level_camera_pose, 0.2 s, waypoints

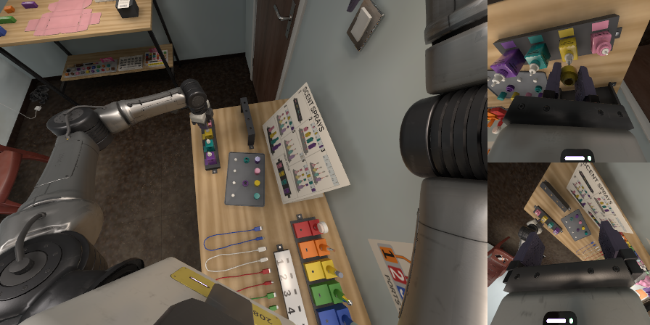R 153 158 402, 0 97 24, 91 10 -40, 94. L -174 615 426, 0 100 0, 19 0 98, 27. Base. Head 24 69. Camera 749, 0 93 36, 100 0 0
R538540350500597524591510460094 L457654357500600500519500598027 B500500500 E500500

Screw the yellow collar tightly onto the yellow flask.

L457657357500600500509500600000
